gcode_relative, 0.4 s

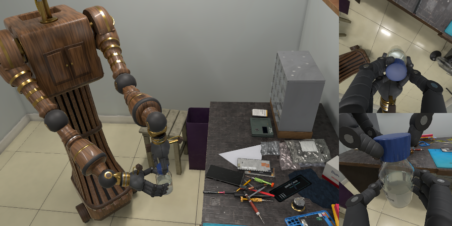R 705 105 75, 43 85 -29, 89 -46 -3, 63, tips 0 -36 145, 23 43 146, 0 45 146, -23 45 146. L 712 111 164, -1 0 -100, 93 -38 -1, 40, tips 0 31 145, 23 -11 146, 0 -26 146, -23 -17 147. Camera 1425 -279 1014, -69 43 -59, 59 81 -9

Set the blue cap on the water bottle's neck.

T1 G91 G1 X0.0 Y0.0 Z0.0 A0.0 B0.0 C0.0 S48.2
T2 G91 G1 X0.9 Y-0.5 Z0.0 A0.0 B0.1 C-13.0 S25.1
